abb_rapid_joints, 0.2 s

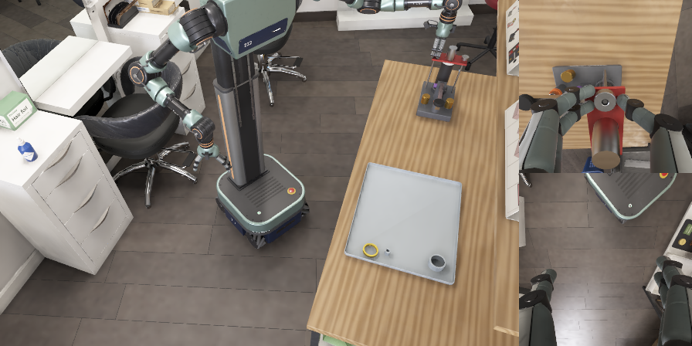R joints -49 31 119 22 -68 -34, 159 -338 816, 0 0 -100, 64 77 0, 126, tips 0 -75 146, 12 74 147, -12 74 147. L joints 33 57 55 -134 100 87, 453 681 1070, 0 0 -100, -45 89 1, 28, tips 0 23 145, 12 -22 147, -12 -22 147. Torso joints 850. Base. Camera 1234 -809 2129, -54 35 -77, 61 79 -6
T_ROB_R: MoveAbsJ [-48.7,31.5,119.3,21.7,-67.7,-34.0], vmax, fine, tool0;
T_ROB_R: g_MoveTo 126.1;
T_ROB_R: Set_thumb [0.0,-74.9,145.6];
T_ROB_R: Set_index [11.5,73.7,146.7];
T_ROB_R: Set_middle [-11.5,73.7,146.7];
T_ROB_L: MoveAbsJ [32.7,57.1,55.0,-134.5,100.4,87.1], vmax, fine, tool0;
T_ROB_L: g_MoveTo 28.2;
T_ROB_L: Set_thumb [0.0,23.5,145.3];
T_ROB_L: Set_index [11.5,-21.6,146.6];
T_ROB_L: Set_middle [-11.5,-22.1,146.8];
Set_torso [849.7];
Set_base [0.0,0.0,0.0];

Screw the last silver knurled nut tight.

T_ROB_R: Set_index [11.5,73.6,146.8];
T_ROB_R: Set_middle [-11.5,73.6,146.8];
T_ROB_L: MoveAbsJ [32.7,57.2,55.0,-134.3,100.7,115.2], vmax, fine, tool0;
T_ROB_L: g_MoveTo 18.8;
T_ROB_L: Set_thumb [0.0,18.9,145.3];
T_ROB_L: Set_index [11.5,-16.6,146.5];
T_ROB_L: Set_middle [-11.5,-16.1,146.8];
Set_base [0.1,0.1,0.0];
